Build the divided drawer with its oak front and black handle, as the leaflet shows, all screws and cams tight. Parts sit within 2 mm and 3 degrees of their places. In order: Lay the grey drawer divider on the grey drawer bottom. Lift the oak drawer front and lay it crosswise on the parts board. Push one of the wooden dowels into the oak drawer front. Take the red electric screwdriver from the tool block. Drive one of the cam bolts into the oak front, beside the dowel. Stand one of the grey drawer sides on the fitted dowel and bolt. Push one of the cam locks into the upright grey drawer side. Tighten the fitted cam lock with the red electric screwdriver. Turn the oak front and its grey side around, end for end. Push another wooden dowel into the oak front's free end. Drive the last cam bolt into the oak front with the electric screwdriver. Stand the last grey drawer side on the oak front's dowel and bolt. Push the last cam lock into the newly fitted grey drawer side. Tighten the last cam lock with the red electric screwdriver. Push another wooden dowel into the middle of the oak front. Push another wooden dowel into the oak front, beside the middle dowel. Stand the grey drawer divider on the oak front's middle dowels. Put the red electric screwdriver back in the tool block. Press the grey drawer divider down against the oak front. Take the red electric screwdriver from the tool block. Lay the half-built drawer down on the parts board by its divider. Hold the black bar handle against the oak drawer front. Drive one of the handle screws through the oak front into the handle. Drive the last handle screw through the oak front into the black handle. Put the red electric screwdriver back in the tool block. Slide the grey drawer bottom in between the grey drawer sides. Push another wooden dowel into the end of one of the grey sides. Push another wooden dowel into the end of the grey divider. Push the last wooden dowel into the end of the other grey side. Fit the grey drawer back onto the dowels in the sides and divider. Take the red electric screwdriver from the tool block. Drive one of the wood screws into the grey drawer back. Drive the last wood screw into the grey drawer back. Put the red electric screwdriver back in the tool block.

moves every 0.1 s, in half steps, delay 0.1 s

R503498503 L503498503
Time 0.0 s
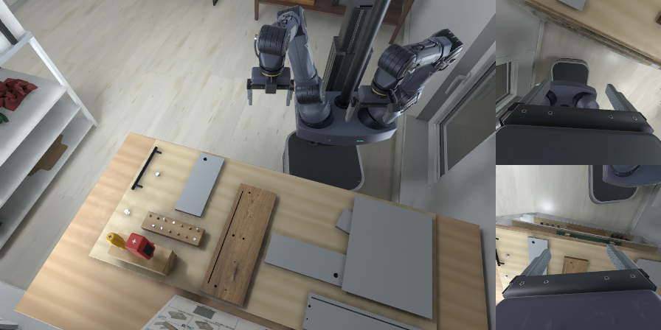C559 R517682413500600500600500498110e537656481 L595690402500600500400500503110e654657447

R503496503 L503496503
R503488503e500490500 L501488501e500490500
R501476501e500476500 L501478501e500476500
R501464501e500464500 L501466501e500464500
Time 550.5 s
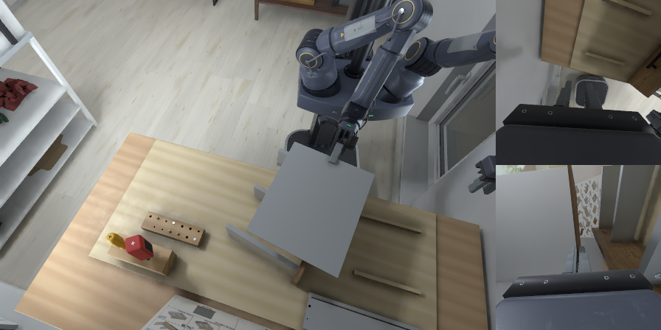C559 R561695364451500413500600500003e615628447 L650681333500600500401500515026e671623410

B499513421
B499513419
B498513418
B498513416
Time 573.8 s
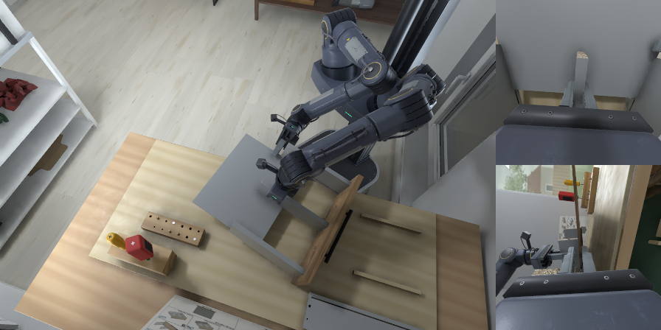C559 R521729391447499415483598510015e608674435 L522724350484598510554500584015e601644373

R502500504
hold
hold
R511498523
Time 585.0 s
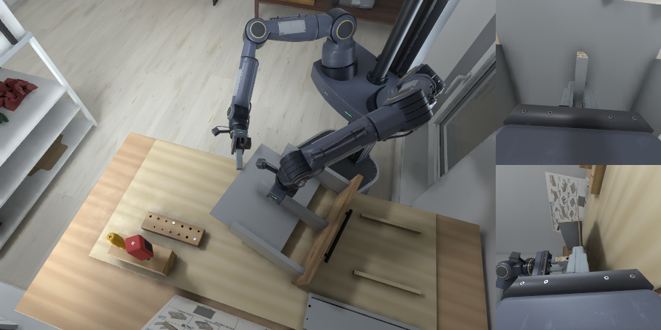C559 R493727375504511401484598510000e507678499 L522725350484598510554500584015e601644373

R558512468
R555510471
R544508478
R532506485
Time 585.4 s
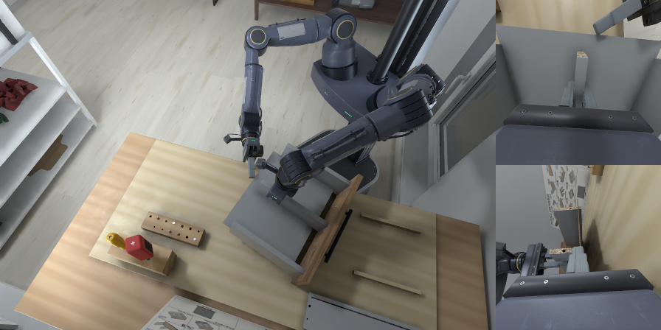C559 R504730368504510401484598510000e508685496 L522725350484598510554500584015e601644373

R521504492
R517502493
R515502495
R514502496
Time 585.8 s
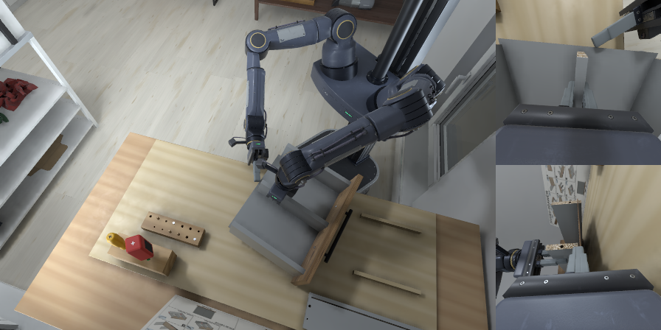C559 R508730366504510401483598510000e509688495 L522725350484598510554500584015e601644373

R508500500
R504500501
hold
hold
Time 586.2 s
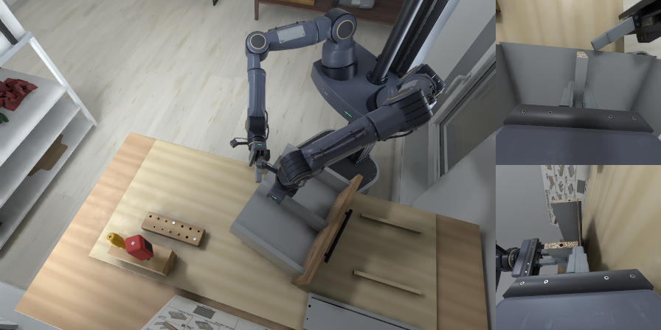C559 R509731365504510401484598509000e509689494 L522725350484598510554500584015e601644373

hold
hold
hold
R487494512
R469490523
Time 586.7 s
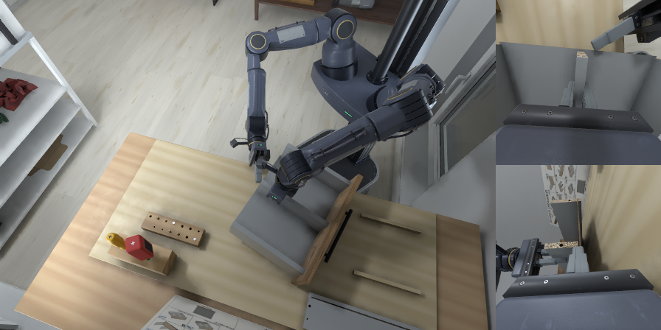C559 R509731365504510401484598509000e509689494 L522725350484598510554500584015e601644373

R455486530
R459488528
R474492517
R491494508
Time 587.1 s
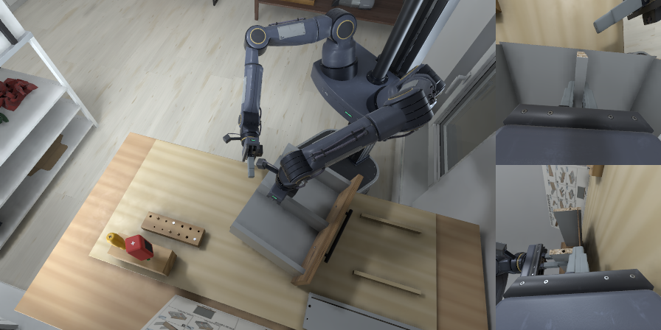C559 R502729370504511401484598510000e508684497 L522725350484598510554500584015e601644373

hold
hold
hold
hold
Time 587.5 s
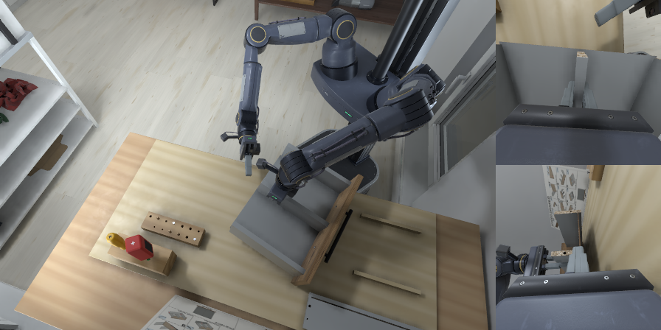C559 R500729371504511401484598510000e508683497 L522725350484598510554500584015e601644373

R501498501
hold
R501498501
hold
hold
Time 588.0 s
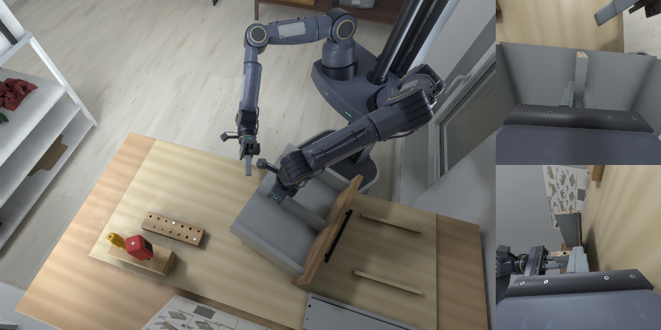C559 R500729371504511401484598510000e508683497 L522724350484598511554500584015e601644373

L503496503
L499504504497500495500
L496512507495500490500
L496518507494500489500
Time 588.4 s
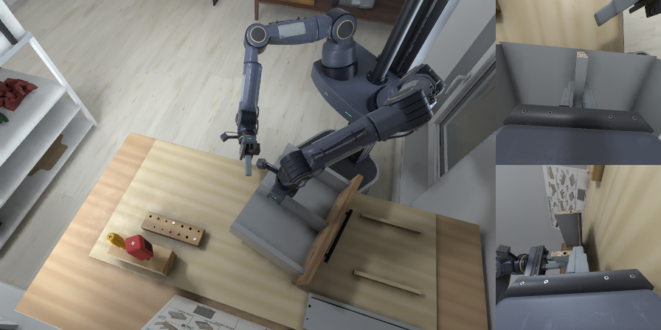C559 R500729371504511401483598510000e508683497 L522725350485598510554500584015e601645373

L496514507494500489500
L496514507494500489500
L496516507492500488500
L496516507494502489500
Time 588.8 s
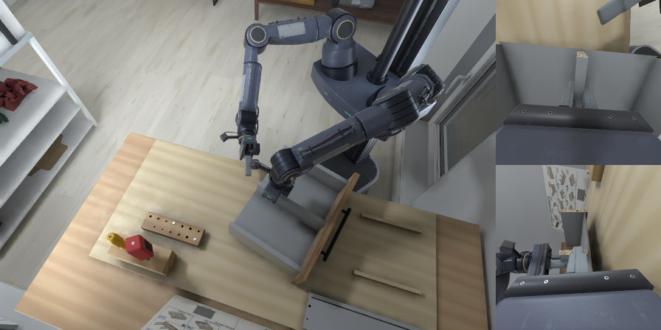C559 R500729371504511401484598510000e508683497 L520730351492600505554500584015e595648376

L498512506494500489500
L500508506495500493500
L502504504497500495500
L502500504
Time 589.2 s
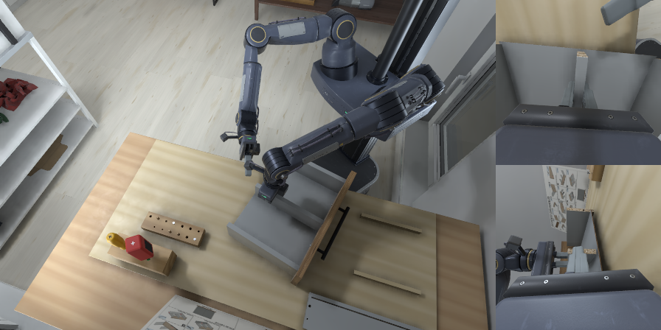C559 R500729371504511401484598510000e508683497 L519734352499600501554500584015e590651379

hold
hold
L503498503499500499525
hold
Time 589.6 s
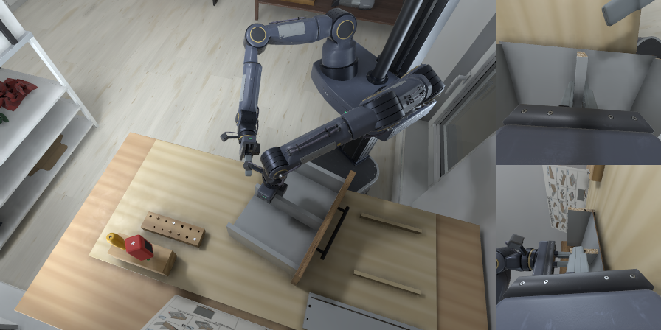C559 R500729371504511401484598510000e508683497 L519734352500600500554500584015e589652379

L503496503
hold
hold
hold
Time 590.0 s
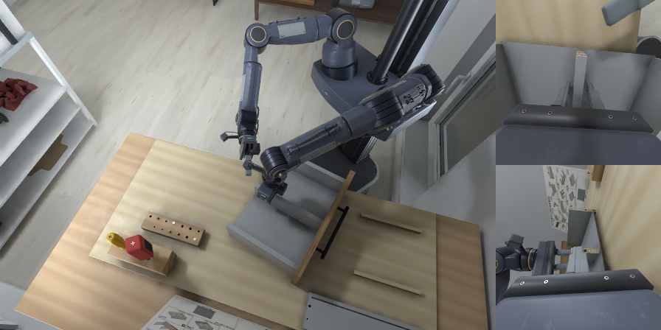C559 R500729371504510401483598510000e508683497 L519734352501600499554500584039e589652380

hold
hold
hold
hold
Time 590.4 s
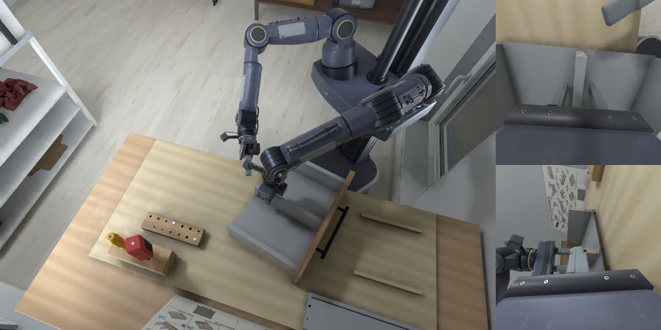C559 R500729371504511401484598510000e508683497 L519734352501600499554500584040e589652380

hold
L503500500
hold
hold
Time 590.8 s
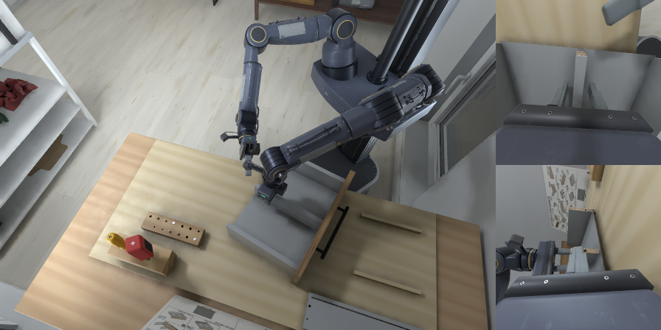C559 R500729371504511401484598510000e508683497 L519734352501600499554500584040e589652380

hold
hold
R501484501 L503490503
R501468501 L503478503
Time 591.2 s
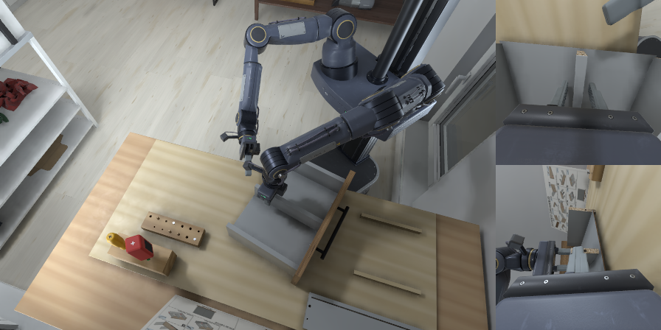C559 R500729371504511401484598510000e508683497 L519734352501600499554500584040e589652379

R501446501 L501460501
R501434501 L501446501
R503438500 L501436501
R504456501 L503428503
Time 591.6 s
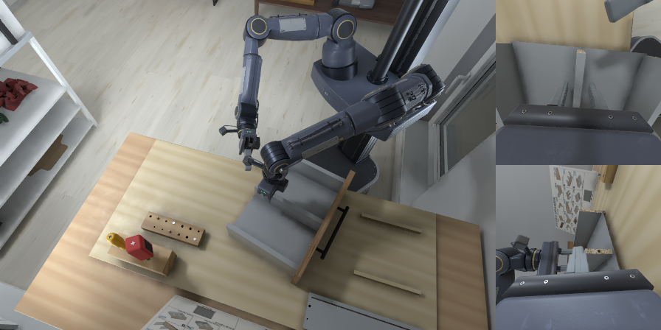C559 R500717371504510401483598510000e508676498 L519726352501600499554500584040e590649380

R504478501 L501418501
L501410501
R501498501 L503424503
L503448503
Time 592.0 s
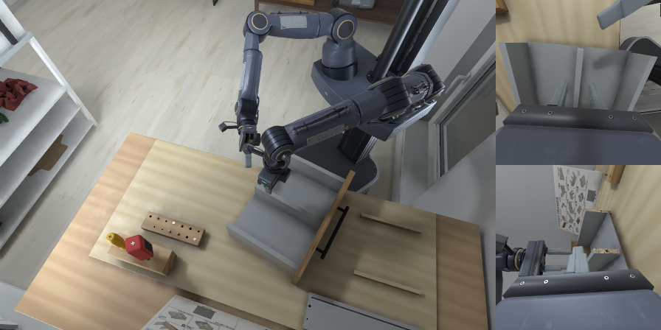C559 R500714371504511401484598510000e508672499 L519709352501600499554500584040e591644383

L501474501
L501492501
hold
hold
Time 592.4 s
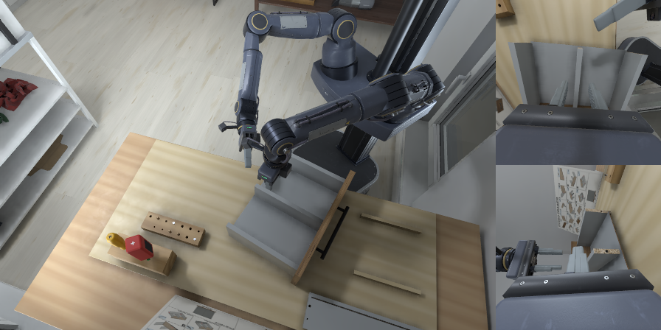C559 R500714371504511401484598510000e508672499 L519704352501600499554500584040e591643384

hold
B505497503
B515492510
B527487518
B537482525
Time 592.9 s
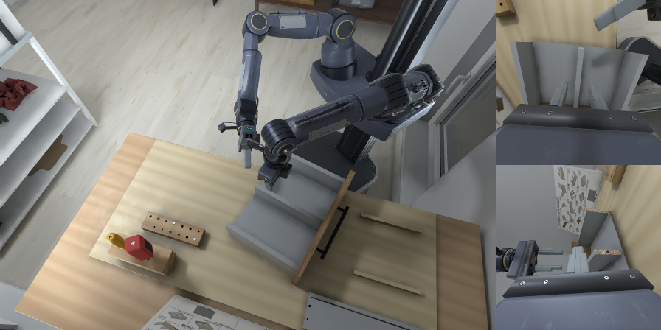C559 R499713369505510401483598509000e505672497 L518704351500600499553500585040e589643383

B546478531
B552475536
B558473540
B562472542
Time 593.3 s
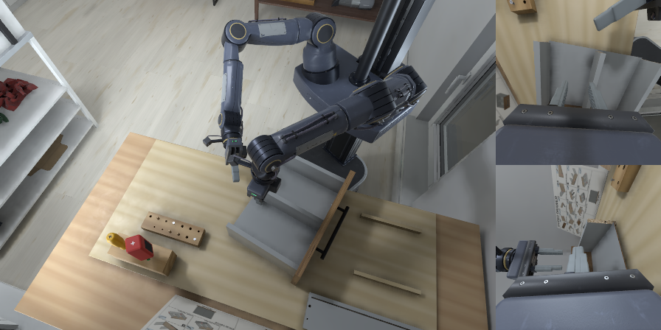C559 R489714355514511401483598508000e485672483 L510704338501600499546500589040e578643377

B562471542
B560472541
B556473539
B551476535
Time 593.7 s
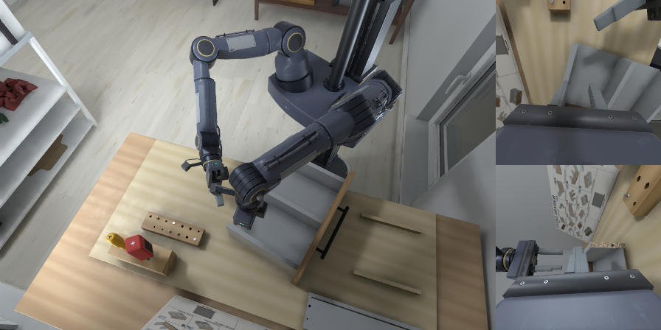C559 R478714334525511404482598506000e458672461 L500705320501600500534500594040e564643366

B545479530
B534484522
B524488516
B512494509
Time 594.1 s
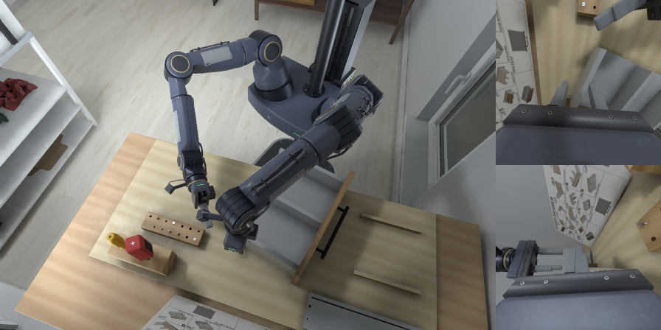C559 R471714318534511407482598504000e440672442 L495704305501600500526500597040e554642357

hold
hold
hold
hold
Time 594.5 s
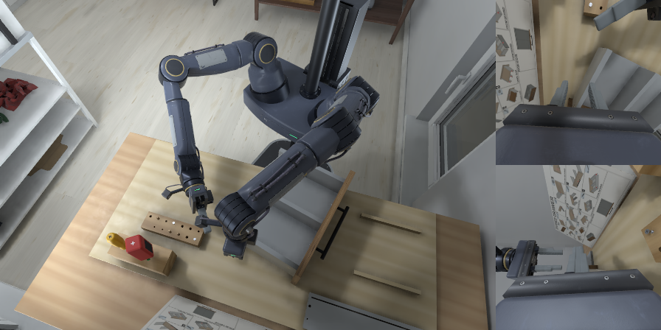C559 R471713315535510407481598504000e438672439 L495704303501600499525500597040e553642356

hold
hold
R503498503499500501518
R503498505499498504500
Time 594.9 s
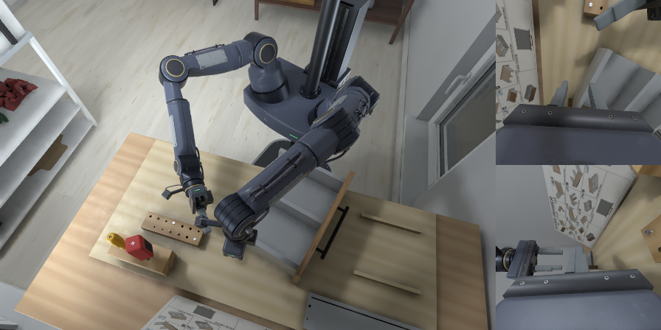C559 R470714315535511407481598504000e438672439 L494704303501600500525500597040e553643356

R503500508496494510500
R505500512493488517500
R507500517489484525500
R507500519488482529500
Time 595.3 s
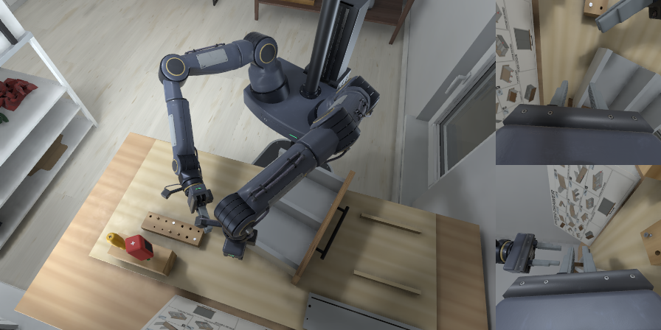C559 R471714316540511409472596499018e438670439 L494704303501600500525500597040e553643356

R507502519488480529500
R504502520486480531500
R504502520489480530500
R504502520488480532500
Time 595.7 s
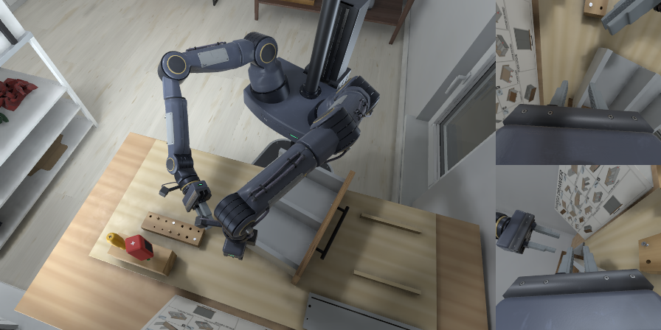C559 R472715320549513414453587486018e439667438 L494704303501600500525500597040e553643356

R504502520488478529500
R501504520488478529500
R501504520488478529500
R501504520486480531500
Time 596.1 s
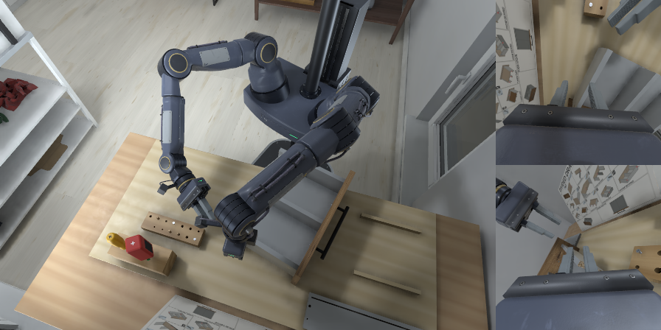C559 R472715324559518421439574471018e441664437 L494704303501600500525500597040e553643356

R500504518488480529500
R498504520489478530500
R497504519489478530500
R497506519488478529500
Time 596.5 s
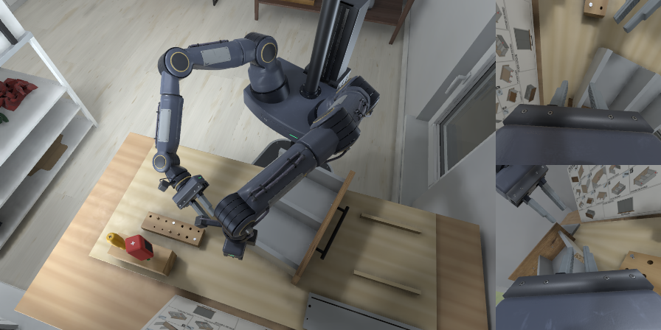C559 R472717328566525429430556455018e442661436 L494704303501600500525500597040e553643356

R495506517488478529500
R494506519488478529500
R494506519488478529500
R493506517488478529500
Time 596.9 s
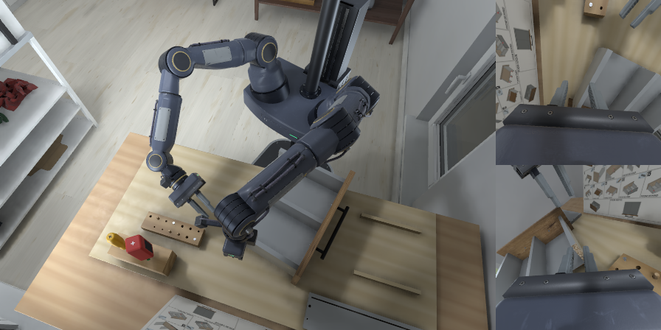C559 R471718331570534437429536440018e443659435 L494704303501600500525500597040e553643356

R491506516489478528500
R491506516488476529500
R491508516488476529500
R488506516488476529500
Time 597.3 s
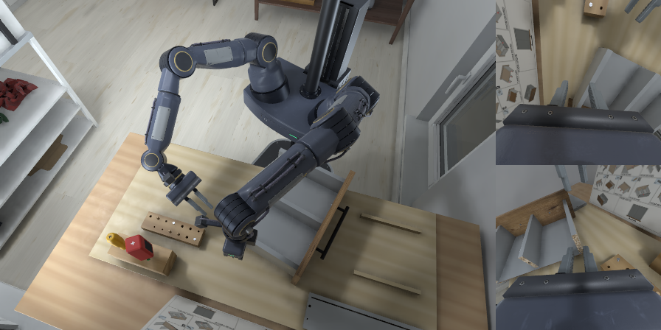C559 R469720334572544446434517426018e445658434 L494704303501600500525500597040e553643356

R487508515489476528500
R485506514489478528500
R485508514489476528500
R484506512489476528500
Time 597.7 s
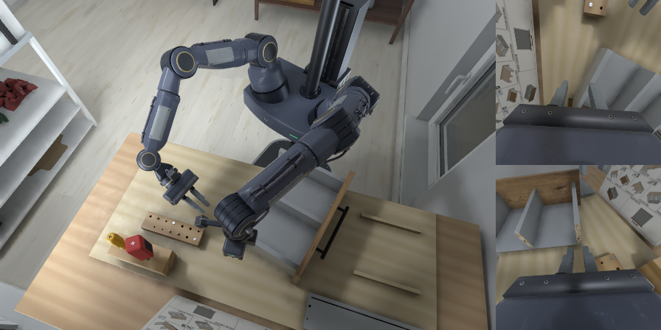C559 R465722337570554454446498416018e447657432 L494704303501600500525500597040e553643356

R482508511489476528500
R481506510489476528500
R481506510489476528500
R481508510490476526500
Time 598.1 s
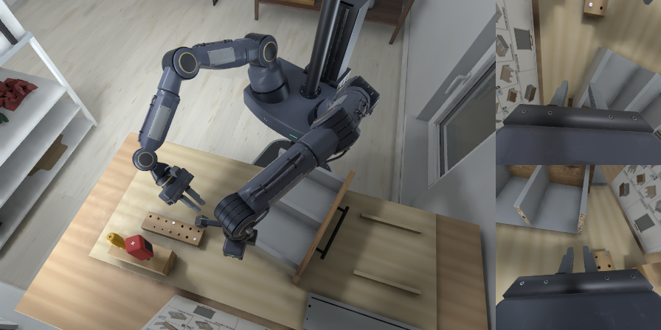C559 R461723339566565461464482409018e448656430 L494704303501600500525500597040e553643356

R479506508490476526500
R478506507490474526500
R476506506489474528500
R476506506490474529500
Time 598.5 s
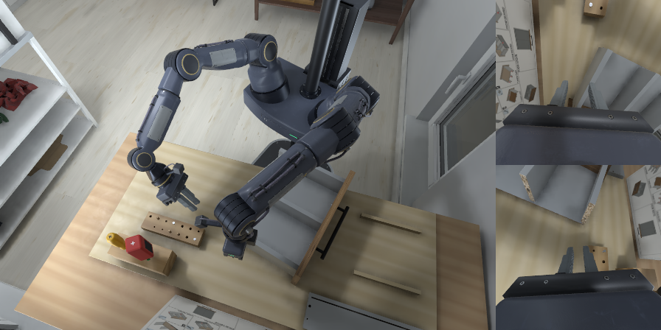C559 R457725340559574468485471406018e450655428 L494704303501600500525500597040e553643356

R476504506492476527500
R475504504490476526500
R473506503490474526500
R472506502490474526500
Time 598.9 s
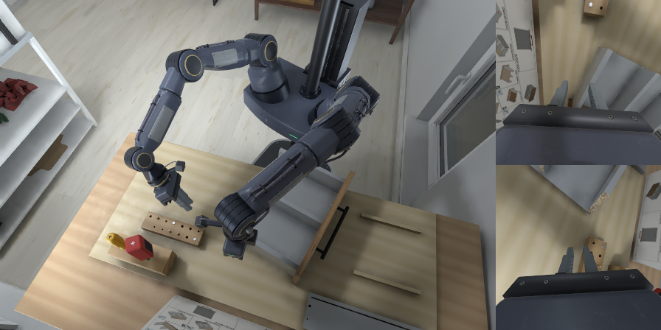C559 R451727341549583472509464407018e452655427 L494704303501600500525500597040e553643356

R472504499492474527500
R472504499492474527500
R472502499490474526500
R469502499490474526500
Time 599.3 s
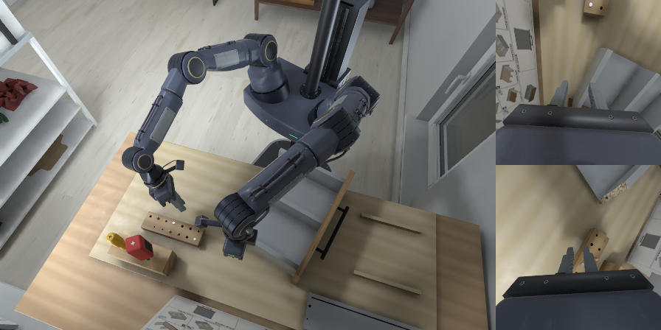C559 R445728341537590476533463413018e454655425 L494704303501600500525500597040e553643356

R470502497492474527500
R471502496493474526500
R471502496493474526500
R470502495492472527500
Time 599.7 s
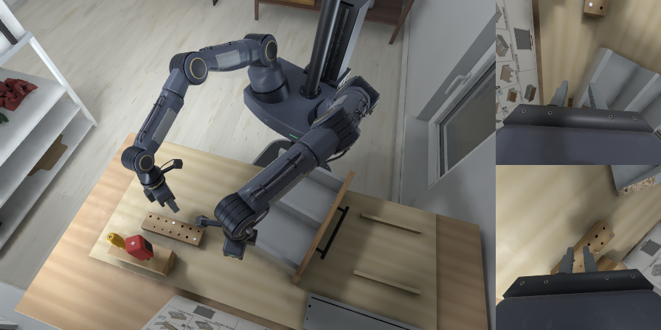C559 R438728340524594476556467424018e456654424 L495704303501600500525500597040e553642356

R470500495492472527500
R470500495493474526500
R471500493493474526500
R473500492493472526500
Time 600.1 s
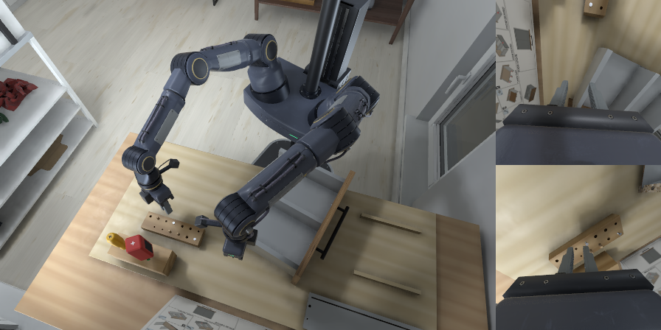C559 R432729338511596475575476439018e457653423 L494704303501600500525500597040e553642356

R475498492493474526500
R475498492493474526500
R475498492493474526500
R476502494493474523500
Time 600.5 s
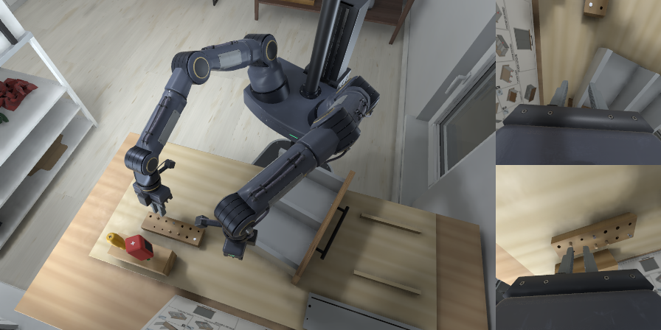C559 R426729336498596472589489456018e458652422 L495704303501600500525500597040e553642356

R478506494494476522500
R487518497495486514500
R496530499498492509500
R499522501
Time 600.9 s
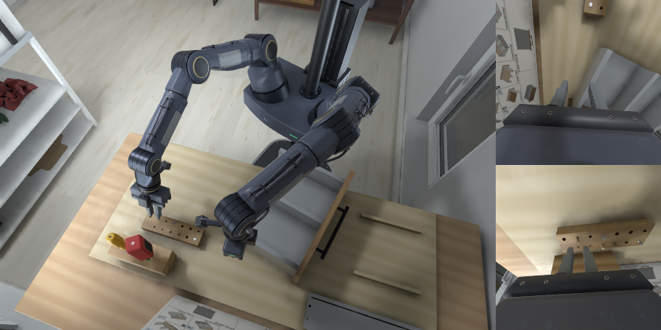C559 R422732335490594468595500469018e458652423 L494704303501600500525500597040e553642356

R500508503500500500500
hold
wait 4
R503498500
hold
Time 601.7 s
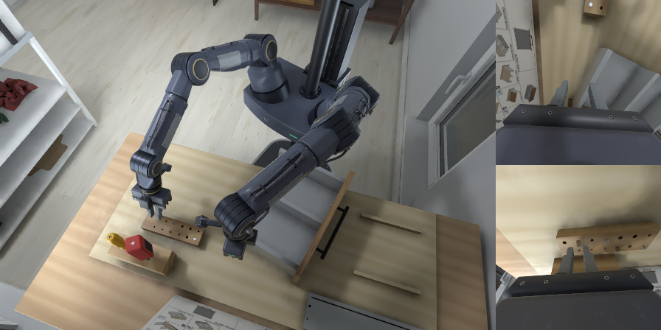C559 R422734335489594468595500470018e457653422 L494704303501600500525500597040e553642356

hold
hold
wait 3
R503506503
R503516503
